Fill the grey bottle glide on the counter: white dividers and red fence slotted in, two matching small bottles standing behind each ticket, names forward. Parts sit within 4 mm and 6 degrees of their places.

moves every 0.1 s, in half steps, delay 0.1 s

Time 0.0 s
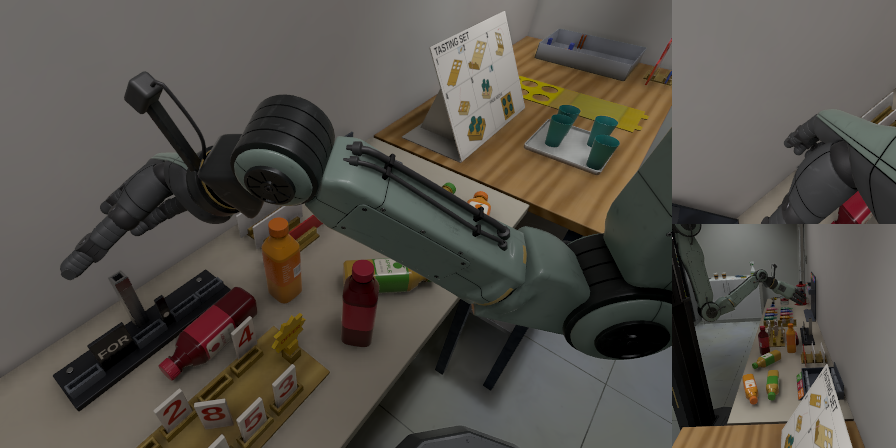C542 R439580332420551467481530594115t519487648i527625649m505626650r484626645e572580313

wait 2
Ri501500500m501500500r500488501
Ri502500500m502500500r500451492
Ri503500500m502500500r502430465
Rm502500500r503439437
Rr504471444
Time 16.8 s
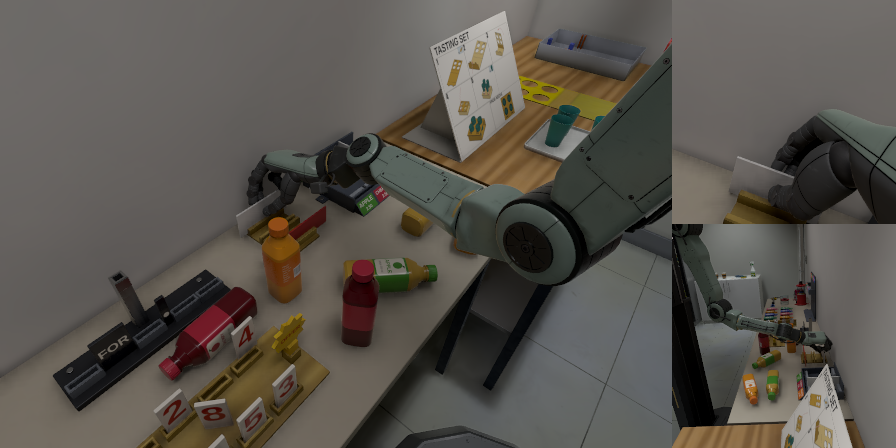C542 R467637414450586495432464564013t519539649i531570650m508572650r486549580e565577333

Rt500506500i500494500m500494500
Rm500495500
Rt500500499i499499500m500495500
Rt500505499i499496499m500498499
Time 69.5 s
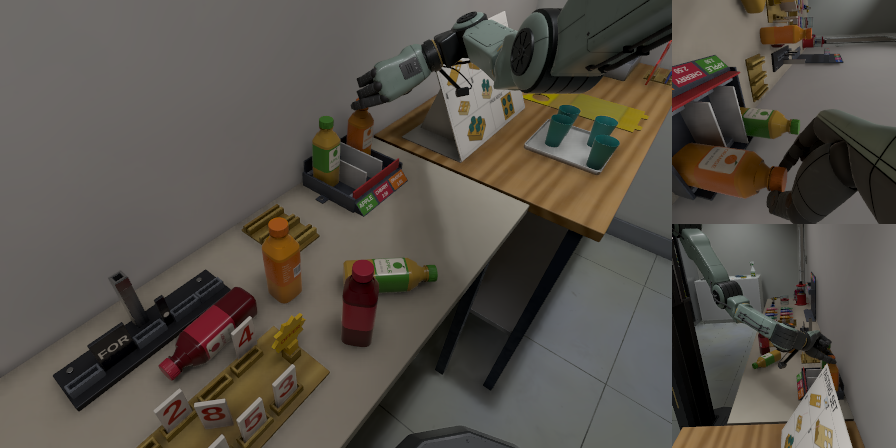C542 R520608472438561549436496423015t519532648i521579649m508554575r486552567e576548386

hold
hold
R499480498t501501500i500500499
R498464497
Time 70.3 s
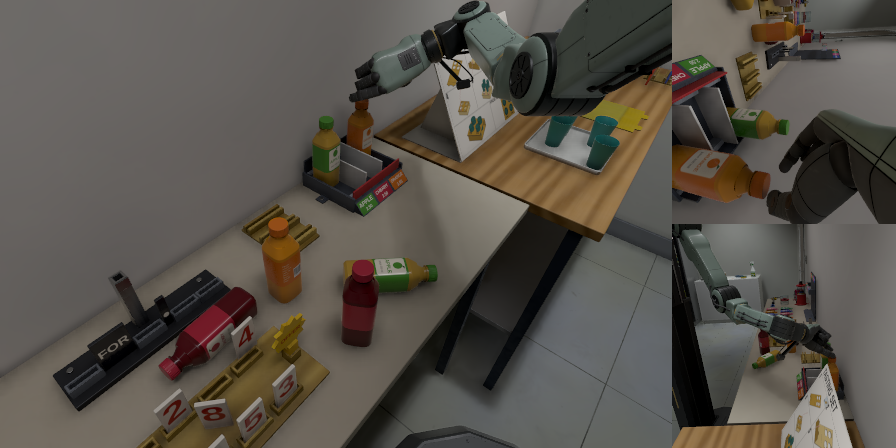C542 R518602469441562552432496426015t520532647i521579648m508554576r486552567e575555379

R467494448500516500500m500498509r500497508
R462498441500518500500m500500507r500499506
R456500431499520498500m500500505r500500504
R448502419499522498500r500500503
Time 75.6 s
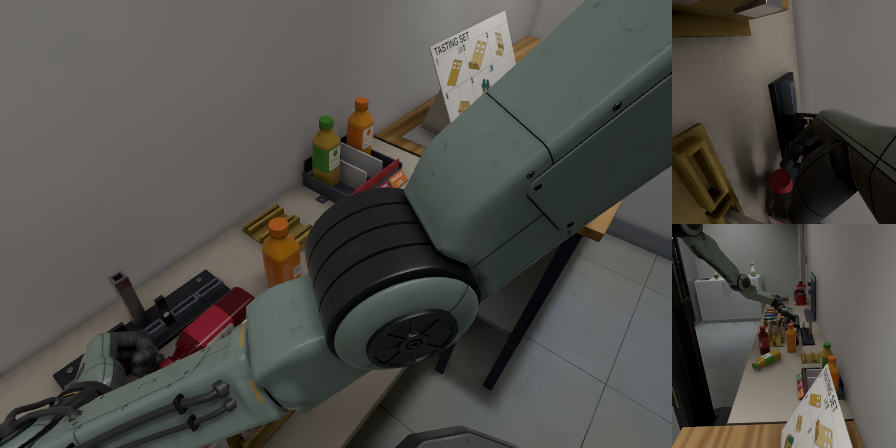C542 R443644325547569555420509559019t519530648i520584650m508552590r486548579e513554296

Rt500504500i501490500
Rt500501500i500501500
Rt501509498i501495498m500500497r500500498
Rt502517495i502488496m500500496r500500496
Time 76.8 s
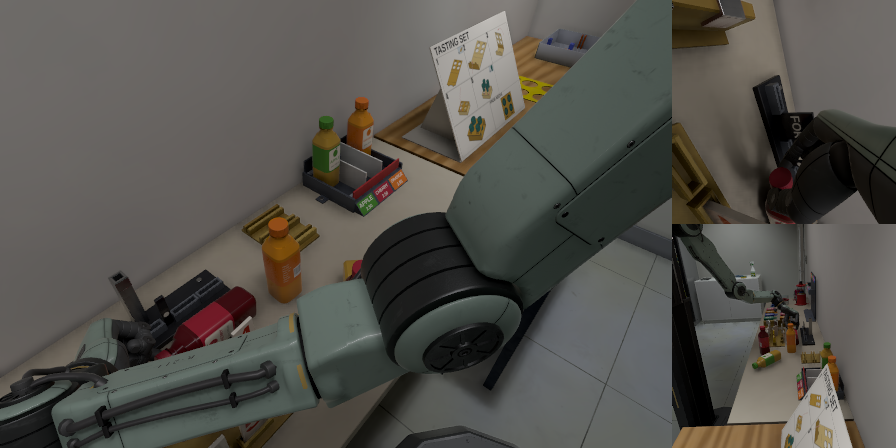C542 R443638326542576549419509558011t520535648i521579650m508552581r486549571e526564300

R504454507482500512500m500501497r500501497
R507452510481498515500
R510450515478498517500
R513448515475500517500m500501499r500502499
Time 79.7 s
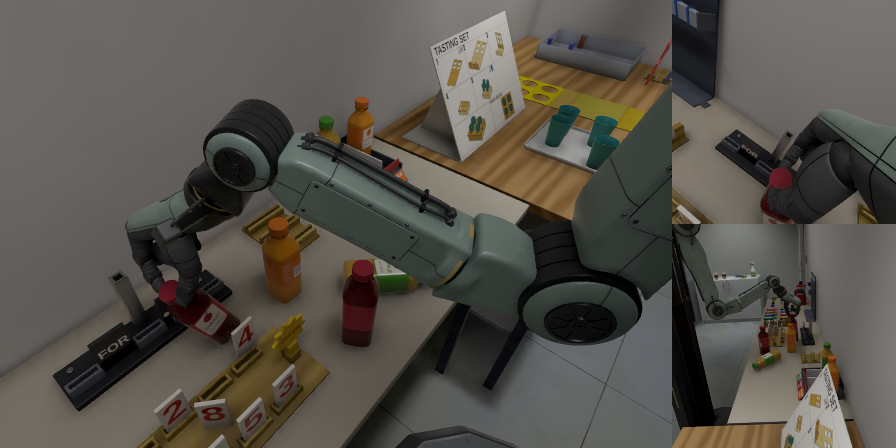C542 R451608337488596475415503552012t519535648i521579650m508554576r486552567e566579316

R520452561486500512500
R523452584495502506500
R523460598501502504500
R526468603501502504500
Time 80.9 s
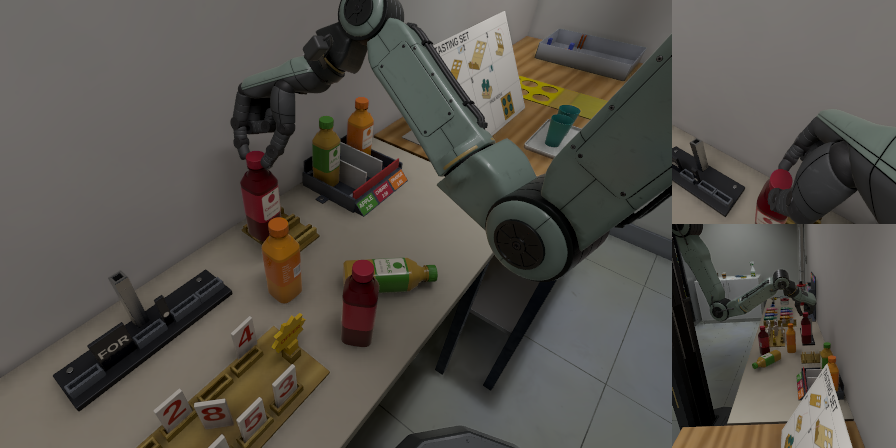C542 R475590391476591465416498554012t519536648i521579650m508554576r486552567e563576335

R574490580498502497500t505520494
R577490578499502496500
R580490576499502496500
R579490574499500496500
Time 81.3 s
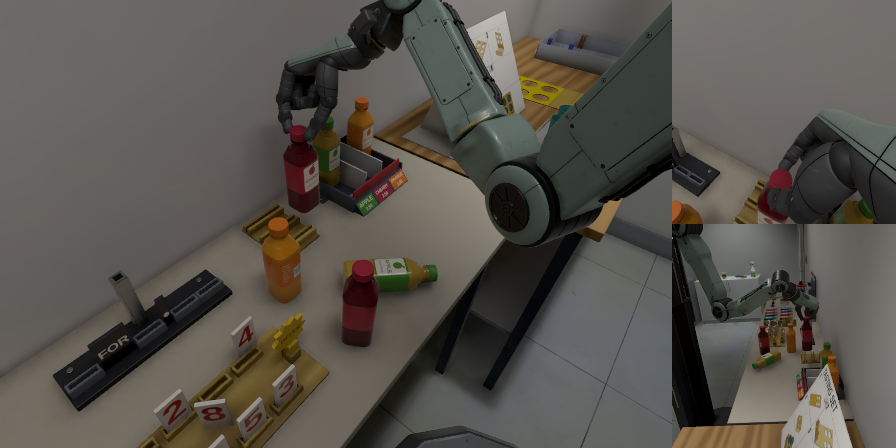C542 R494589411477591465417500555012t520535648i521579650m508554576r486552567e565573347

R578490575499500496500
R576492579498502497500
R570494585
R561496589
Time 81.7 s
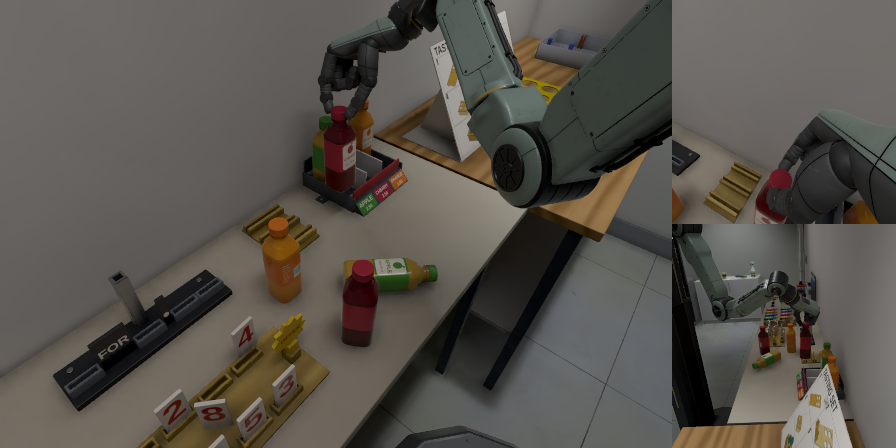C542 R509588426478591464417502556012t521535648i521579650m508554576r486552567e568569357

R546498589500502500500
R532502580501504502500
R520506561502502503500
R511506541
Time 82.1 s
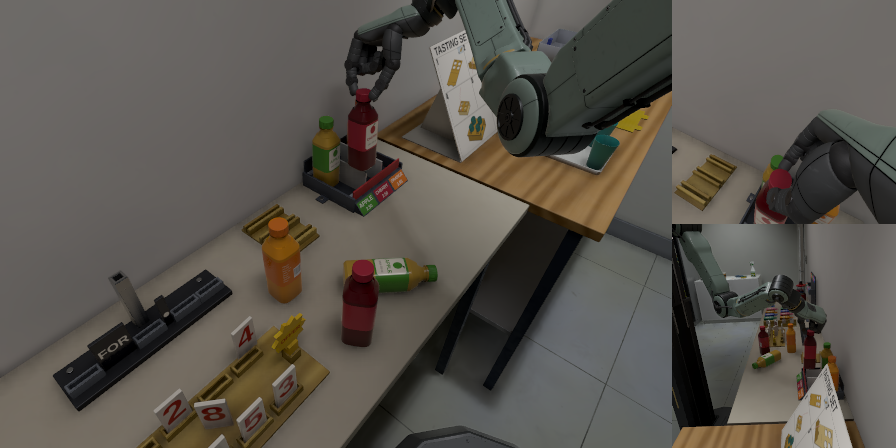C542 R520588447477590463418502557012t520535648i521579650m508554576r486552567e572559373

R506506523503502501500
R502504511
hold
R500496500501500502500
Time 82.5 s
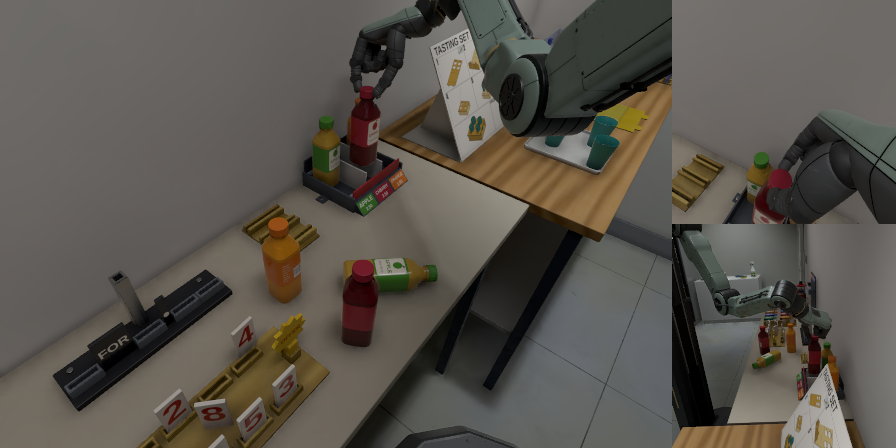C542 R521590452476590464418501557012t521535648i521579650m508554576r486552567e572558375

hold
hold
Rt502520494
R499496498
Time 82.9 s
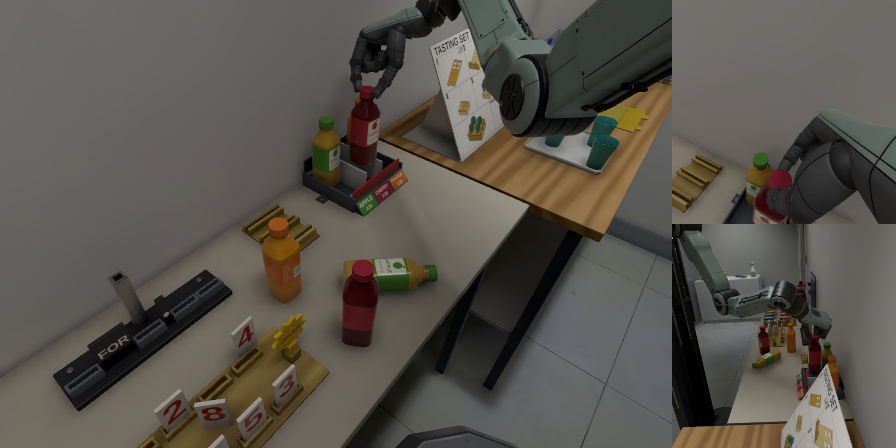C542 R521590452475590464418500557012t521535648i521579650m508554576r486552567e572558375

R498494497
hold
hold
hold
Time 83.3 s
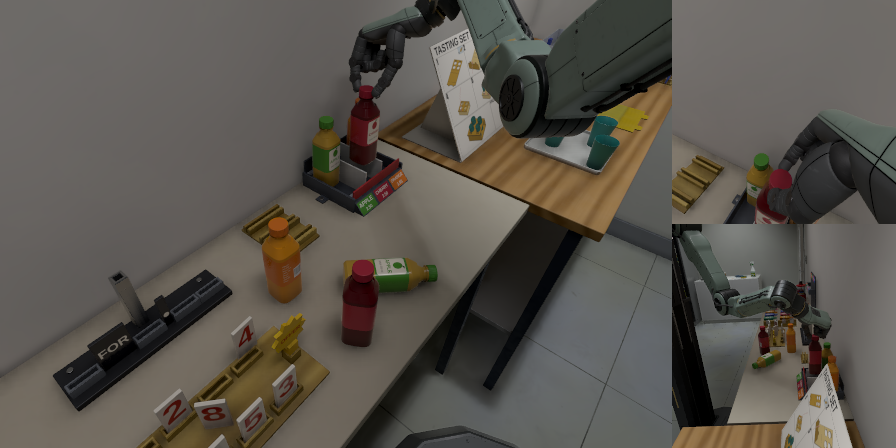C542 R521590452475590464418500557012t520535648i521579650m508554576r486552567e572558375

R495496503
R487496509
R478496517500498500500
R471498525
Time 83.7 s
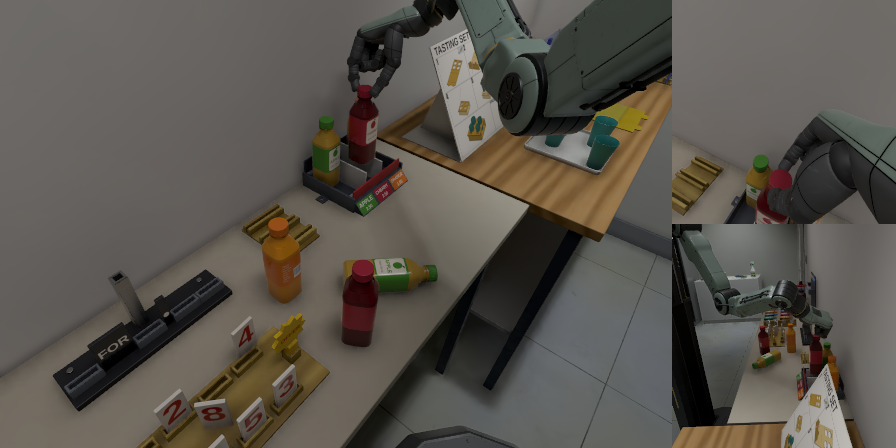C542 R519590452475590464418500557012t520535648i521579650m508554576r486552567e571557376

R466498528501498502500
R467496527501498502500
R476494521503498501500
R485496513
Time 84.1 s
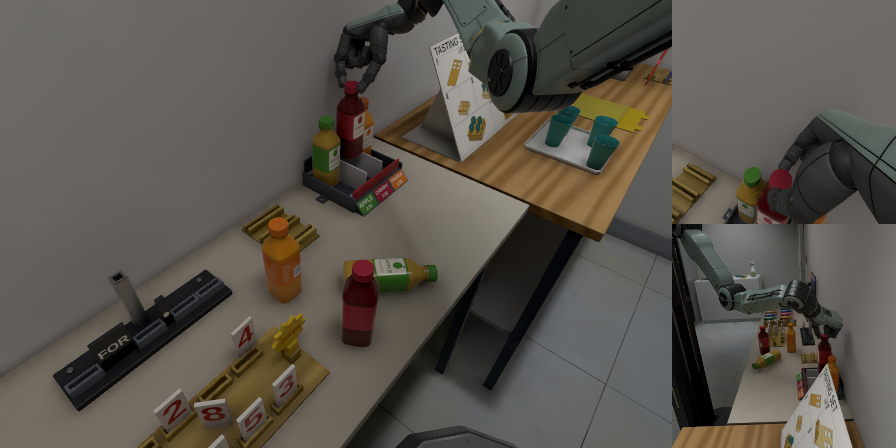C542 R512590458475590463417500555012t519535648i521579650m508554576r486552567e568552382

hold
R500496500
hold
hold
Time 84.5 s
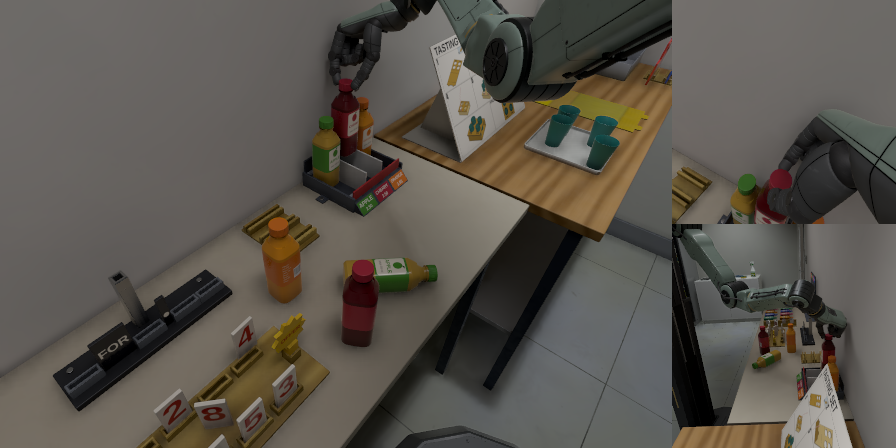C542 R510590460476590464416499555012t520535648i521579650m508554576r486552567e567550383

hold
hold
hold
R502498499
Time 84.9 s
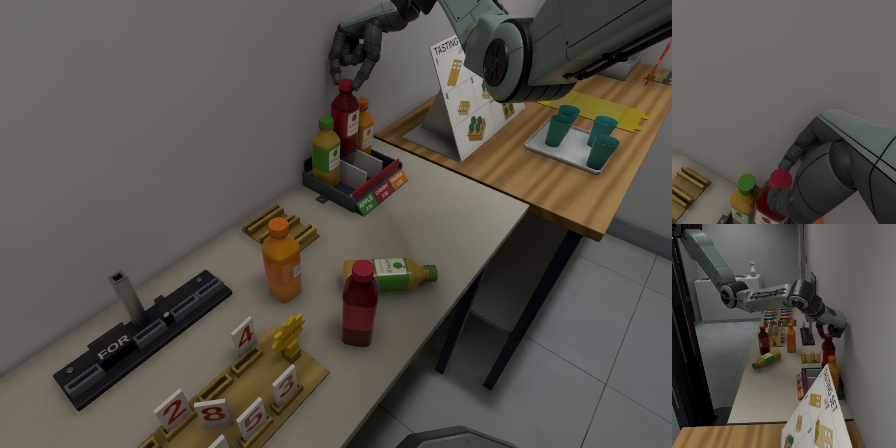C542 R510590460476590464417499555012t520535648i521579650m508554576r486552567e567550383

R502500499
R500508500
R500516500
R500526500
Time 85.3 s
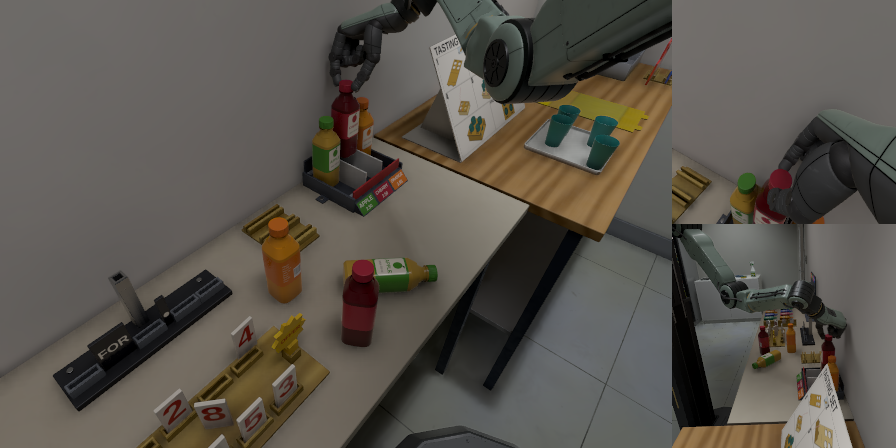C542 R510591460476590464417499555012t520535648i521579650m508554576r486552567e567550383

R501534502503502501500
R502540499
R502542499
R502536499502500503500
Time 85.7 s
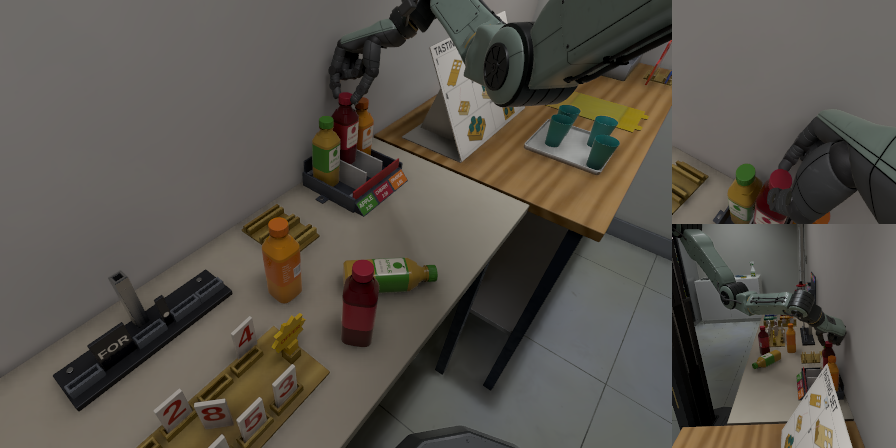C542 R510599460475590465417499556012t520535648i521579650m508554576r486552567e567551382

R502526499506500505500
R502516499506500505500
R502508499
hold
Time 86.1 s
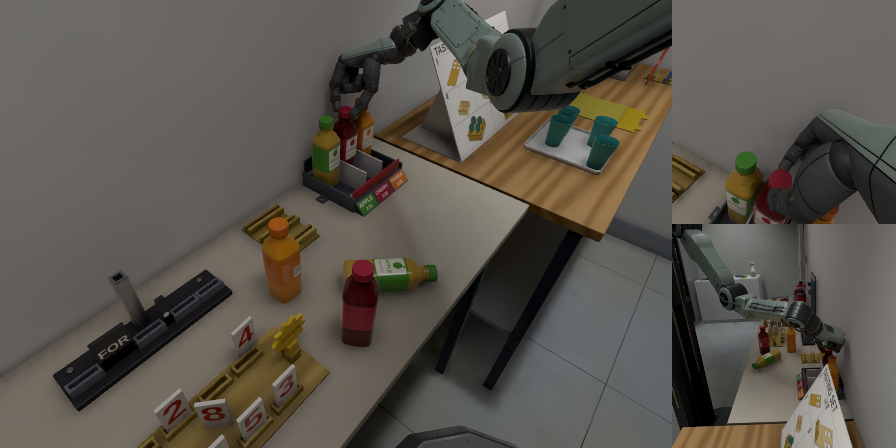C542 R510606460473590468417495556012t520535648i521579650m508554576r486552567e568552381

hold
hold
R499502498t502510497i501489497
Rt499500500i500499500
Rt500499500i500501500
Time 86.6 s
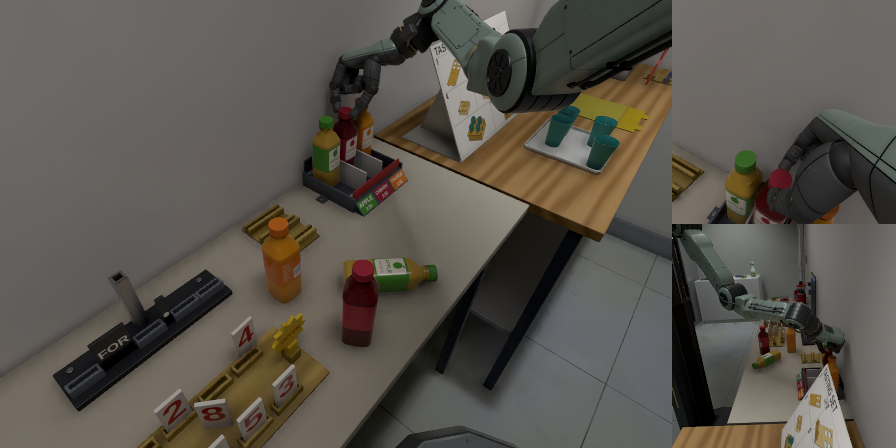C542 R510607460472591468417494556012t520535648i521579650m508554576r486552567e568552381

hold
Rt500499500i500500499
Rt500499500i500501500
Rt500498500i500501500
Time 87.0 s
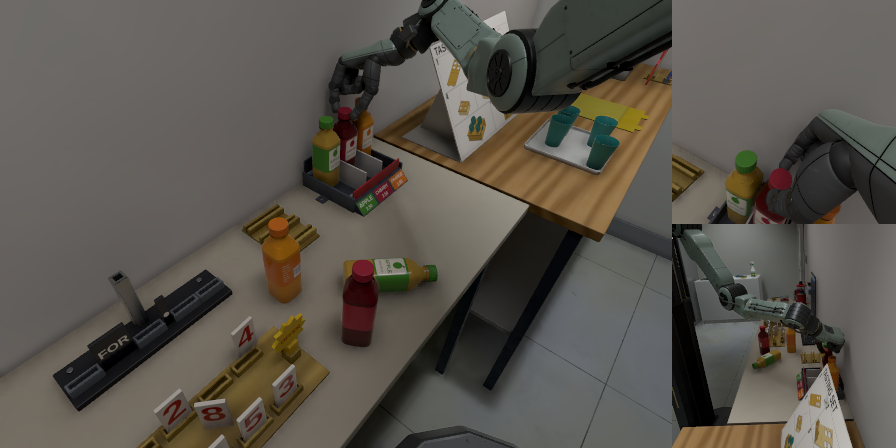C542 R510607460472591468417494556015t520534648i521582650m508554576r486552567e568552381

hold
hold
hold
R500482500
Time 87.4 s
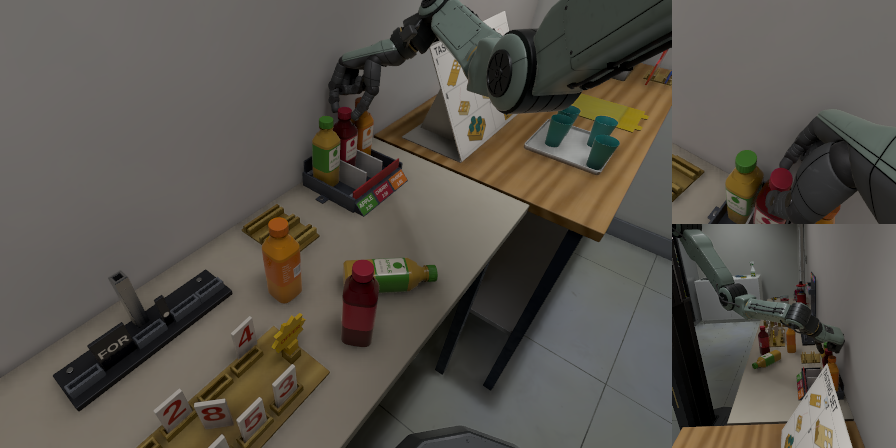C542 R510607460472591468417494556017t520532648i520583650m508554576r486552567e568552381

R502466496500502500500
R504462481497510499500
R507468464493518497500t500498500m500499505r500498505
R510486450489524495500t499498500m500498509r500499506
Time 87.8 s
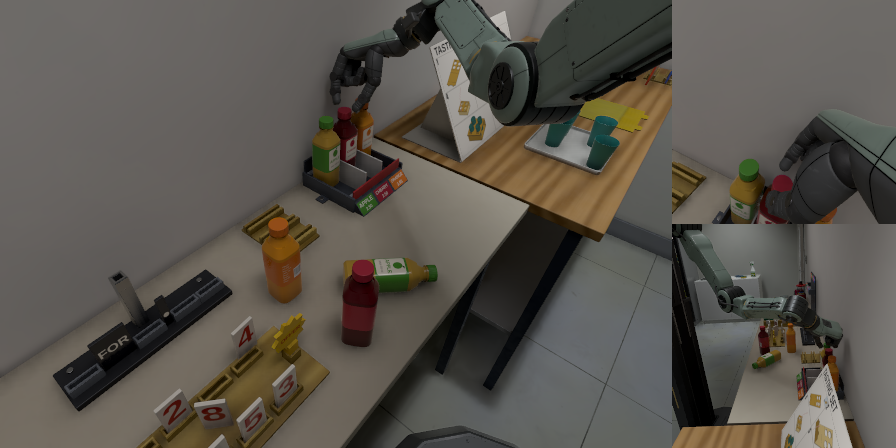C542 R511600457471590468420495560017t520532648i520583650m508554576r486552567e568555378

R513506441487530495500t499498500m500498509r500499506
R513530438486532493500i499500500m500498505r500499506
R514550439486532493500m500499504r500499505
R513562441486532493500m500500503r500498505
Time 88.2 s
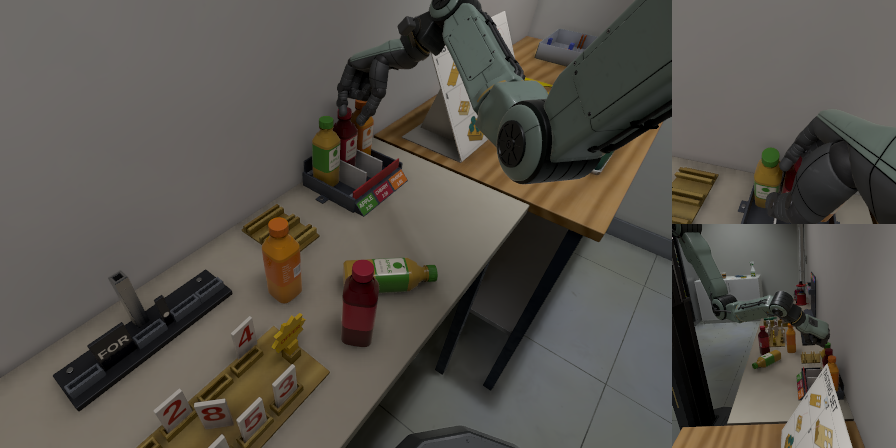C542 R514603445468589467436505576018t519530648i520583650m508551586r486550576e570566362

R513568438486532493500
R514568439486532493500m500501502
R516566441487530495500m500501502
R512554451489526495500
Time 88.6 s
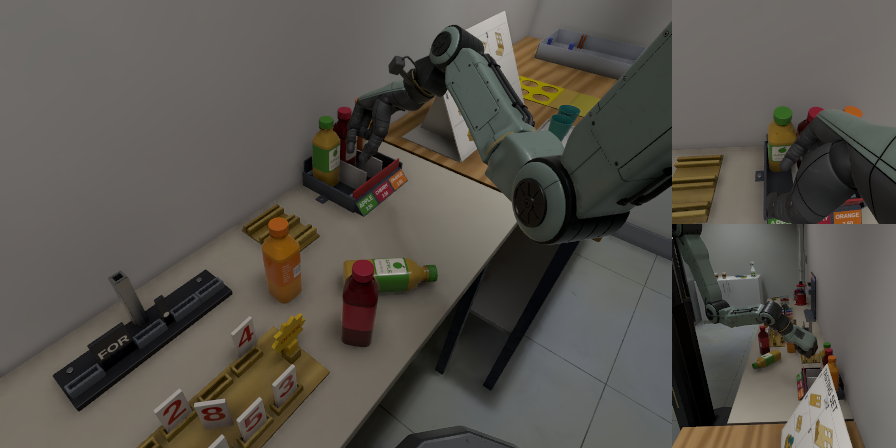C542 R517618431464587466457517589018t519530648i520583650m508551588r486548579e572575344

R510538464491520494500m500501501
R507522481495512496500
hold
hold
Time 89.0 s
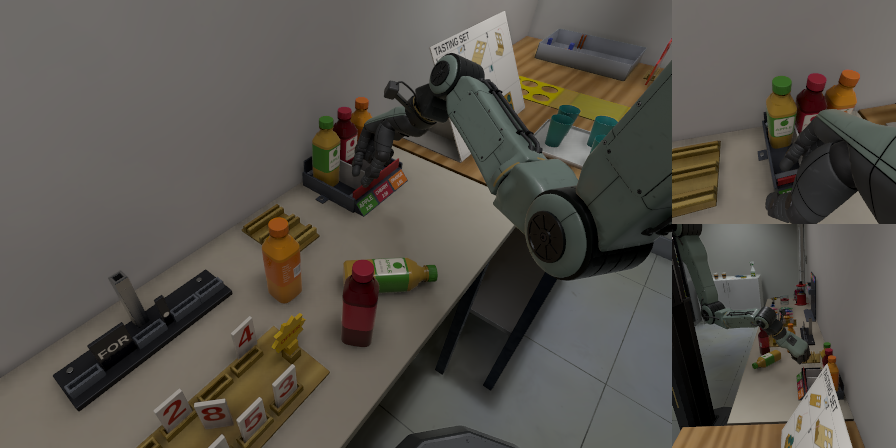C542 R519625425462586466470523593019t519530648i520583650m508552589r486548579e574578334

hold
R499500498
hold
R499502498
hold
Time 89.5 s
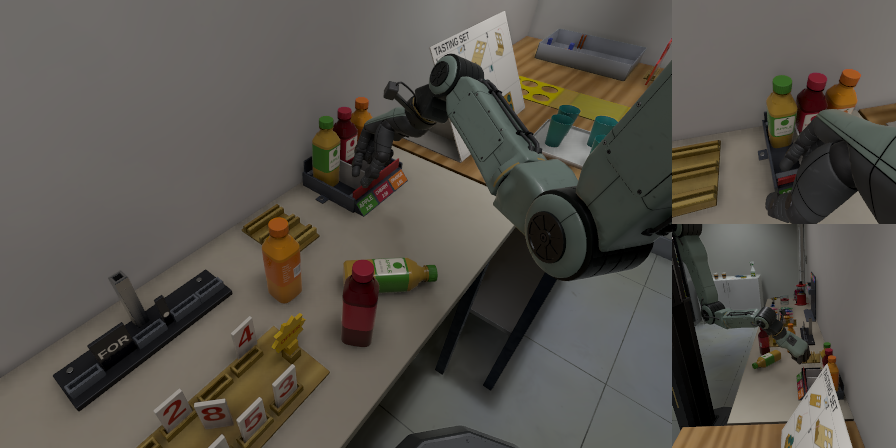C542 R518625425462586466469523592019t519530648i520583650m508552589r486548579e574578334

hold
hold
B496500500
B487500500
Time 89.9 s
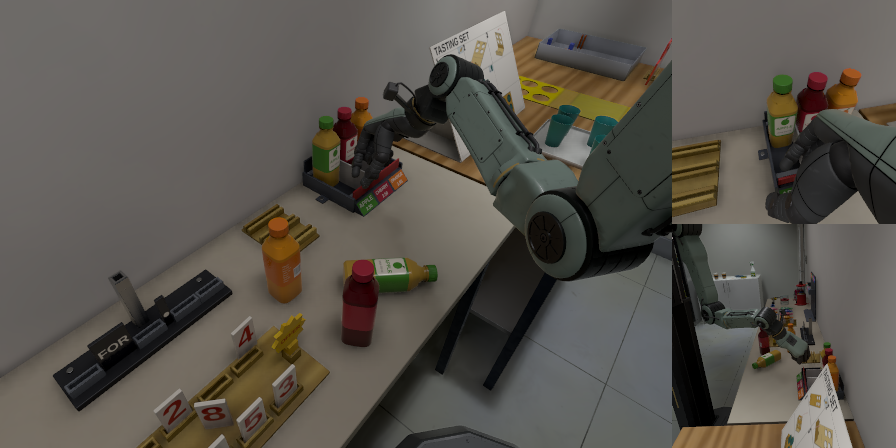C542 R519626424462586466469523592019t519530648i520583650m508552589r486548579e574578333

R502498499 B475500500
B463500500
B454500500
B449500500
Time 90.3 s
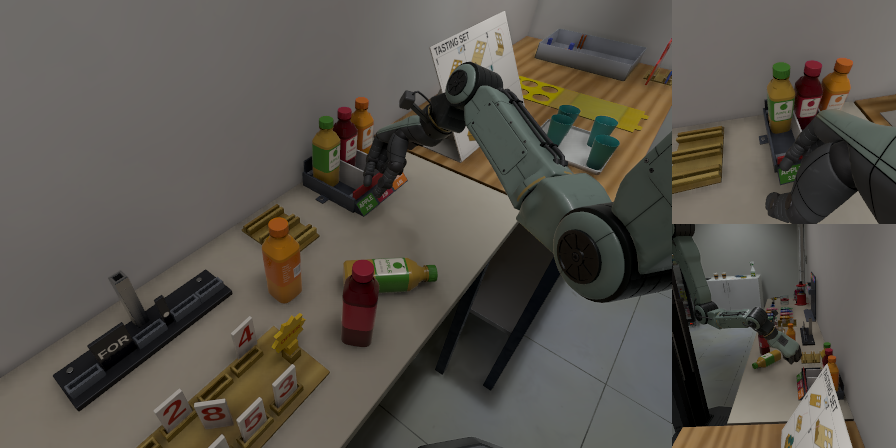C542 R526626415462586466469523592019t519530648i520583650m508552590r486548579e580578326

B447500500
B447500500
B451500500
B459500500
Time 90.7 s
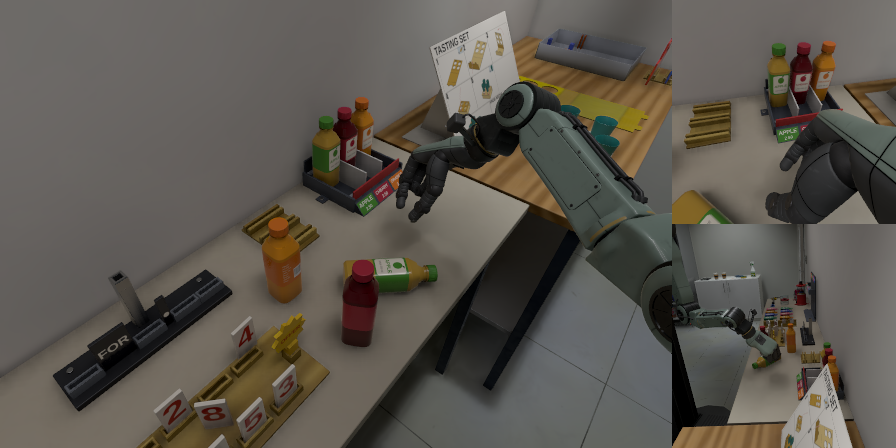C542 R541625397462586466469523592019t519530648i520583650m508552590r486548579e595578308

B469500500
B480500500
hold
hold
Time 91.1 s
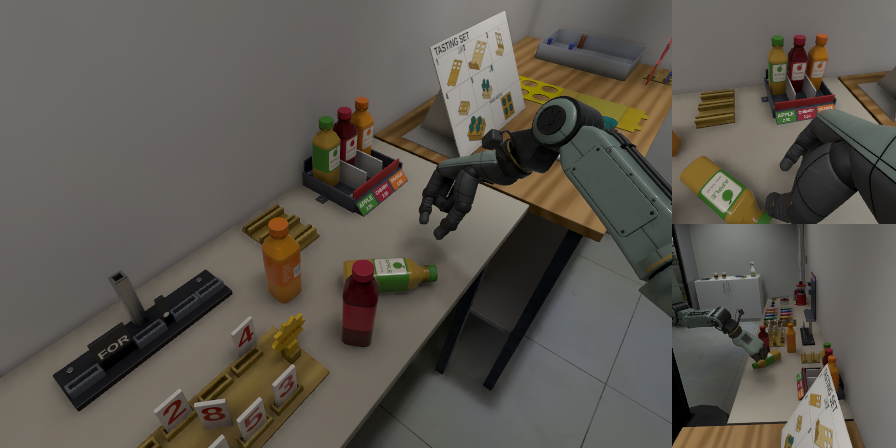C542 R550625388462586467469522593019t519530648i520583650m508552590r486548579e605578297

hold
hold
hold
hold
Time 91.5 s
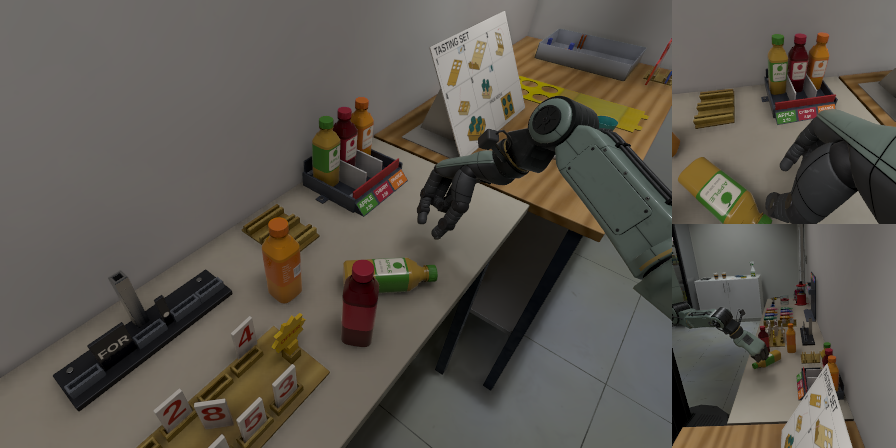C542 R549625389462586466469523592019t519530648i520583650m508552590r486548579e605578297

hold
hold
R506514477497514499500
R513528452497526499500
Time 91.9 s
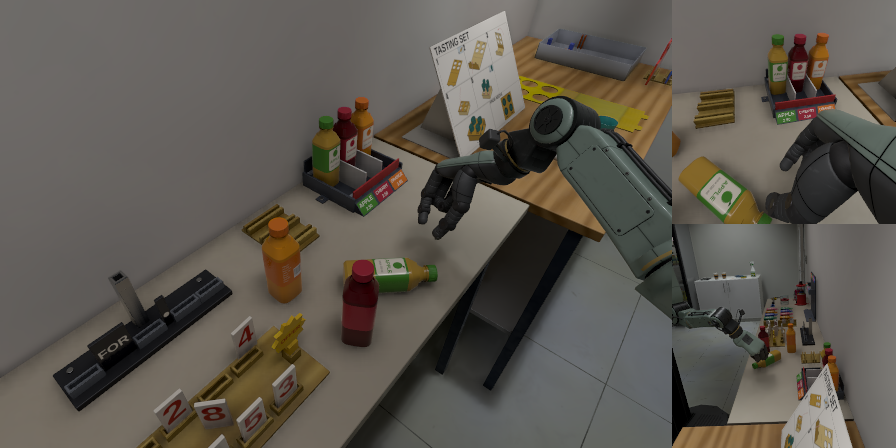C542 R549626388462586467471523593019t519530648i520583650m508552590r486548579e605578297

R516536441497530499500
R511534449497528499500
R507524471497516499500
hold
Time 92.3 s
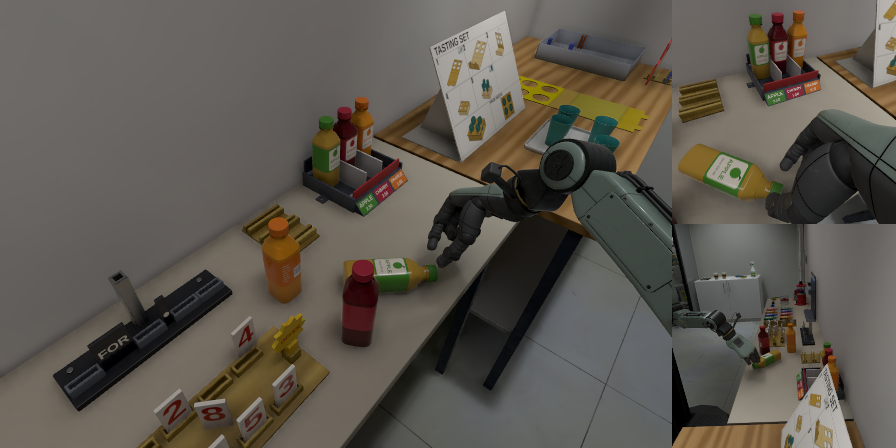C542 R552633377456586473491525596019t519530648i520583650m508552590r486548579e608580282

hold
R498500501500500500500
hold
hold
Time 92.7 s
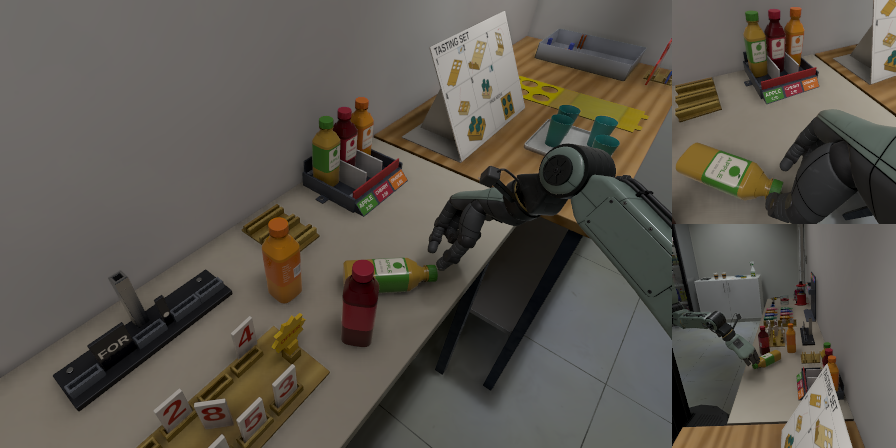C542 R552633377455585473491526596019t519530648i520583650m508552590r486548579e608580281

R498514497t500497500i500502500
R497530495t500496500i500503500
R495538496
R495538496
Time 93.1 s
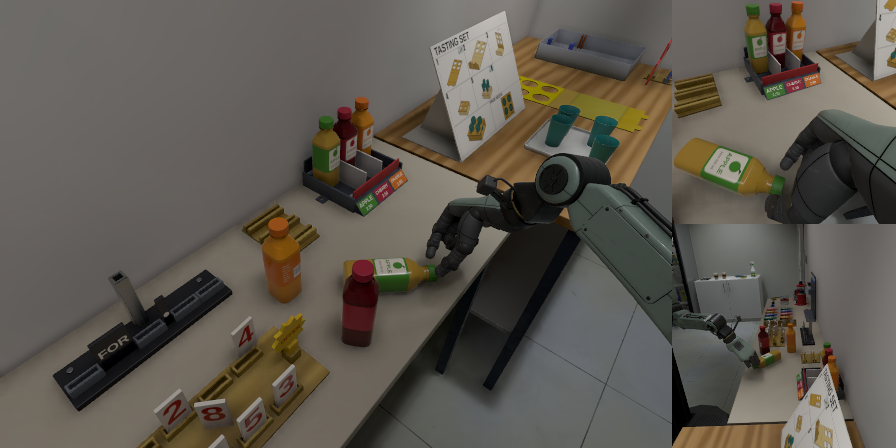C542 R551639376456585473491526596023t519526648i520586650m508552590r486548579e608580280

R495532496500502500500
R496522498
R499512498
hold
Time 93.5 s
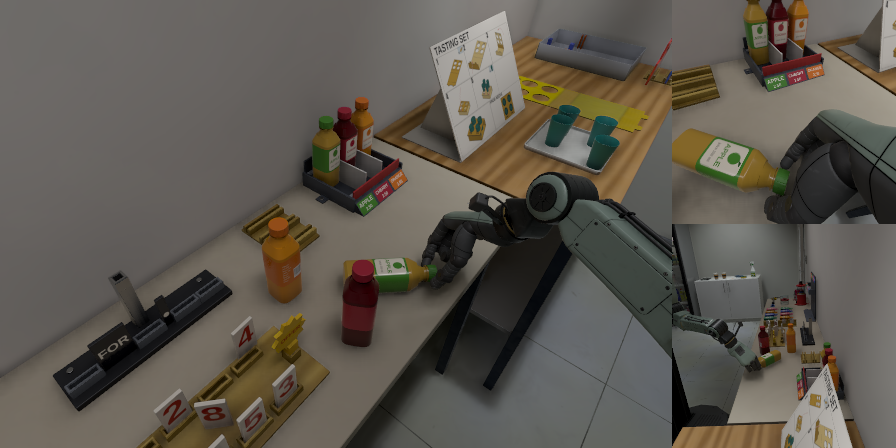C542 R550644376455585473492526596024t519526648i520586650m508552590r486548579e608580280

hold
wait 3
R501498502
hold
R499500503
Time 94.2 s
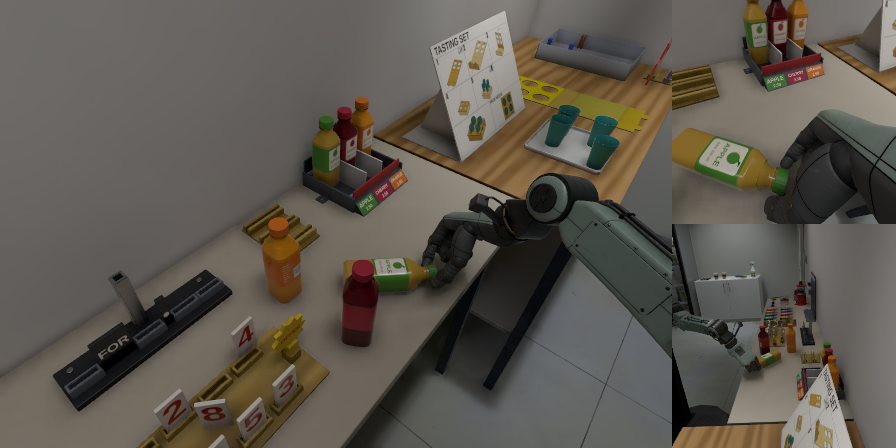C542 R550644376455585473492526596024t519526648i520586650m508552590r486548579e608580280

hold
R500500500
Rt500502500i499499500
Rt500505500i500496500
Rt500509500i500492500
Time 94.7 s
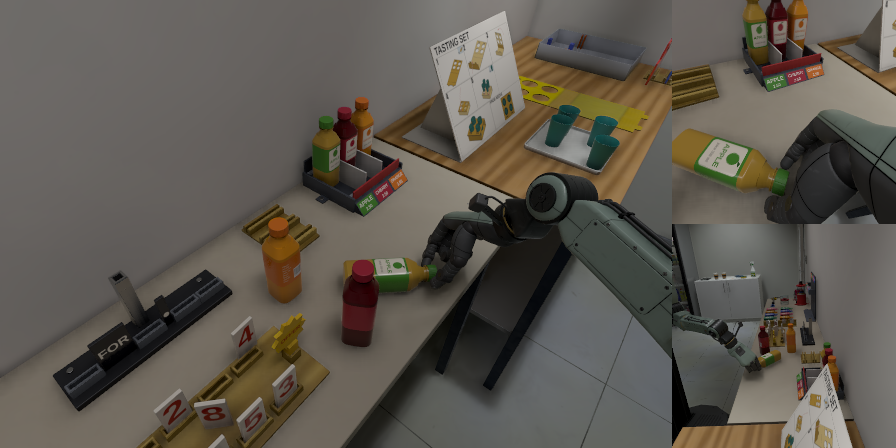C542 R550644376455585473492526596022t519528648i520585650m508552590r486548579e608580280

Rt500511500i501490500
Rt500501500i500498500
Rt501506498i501493498m500500498r500500498
Rt502514495i503485495m500499496r500500496
Rt502520494i503480494
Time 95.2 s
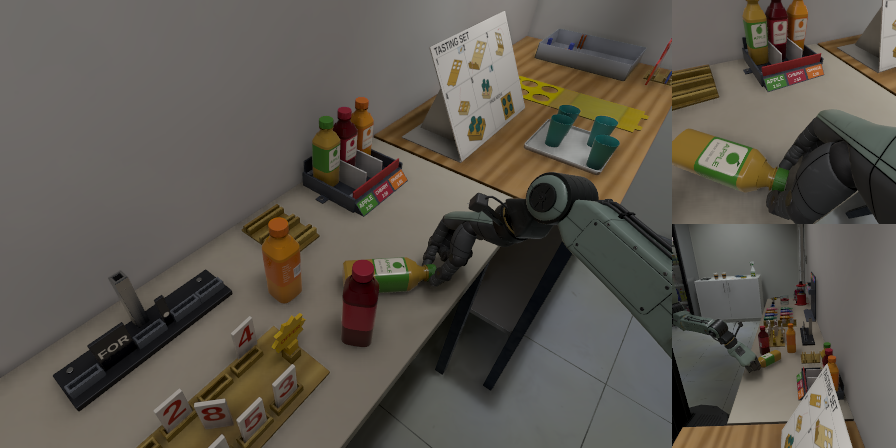C542 R550644376455585473492526596014t519533648i520580650m508552589r486548579e608580280

R500496500m500500496r500500496
R497484502502498492500t502520495i503480494m500500496r500500497
R495470503502496482500m500500496r500500497
R491458508503494472500m500500496r500501497
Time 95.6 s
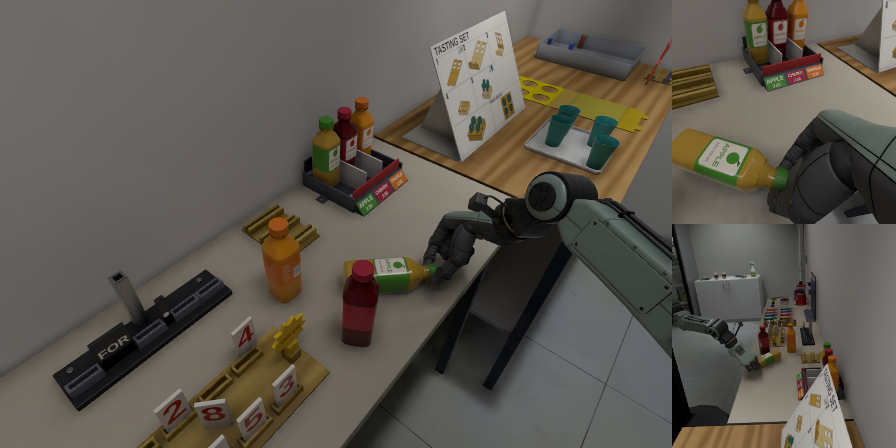C542 R550643376458587473492526596011t519534648i520578649m508552584r486548574e608580281

R488454511504492466500m500500496r500501497
R486450515505490465500
R484450516505488465500m500500497r500501497
R481454515505486465500
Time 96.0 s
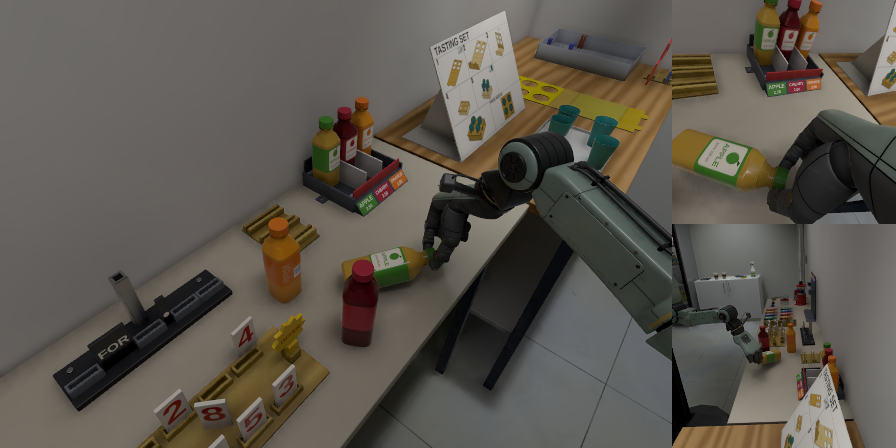C542 R549634378480595475493525597011t520535648i521579650m508552579r486549570e605579286

R478458515505484465500m500501498r500501498
R477460513506484467500
R476462511508484468500m500502498r500502499
R477466509509482470500
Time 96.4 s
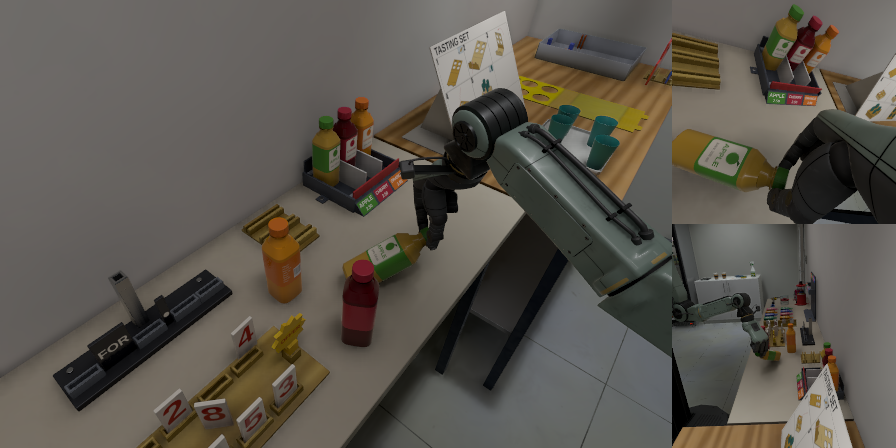C542 R546624382509597479488522597011t520535648i521579650m508553577r486550568e597577295

R476470507510480469500
R475472505511482471500
R473474504511482471500
R474478498513480472500
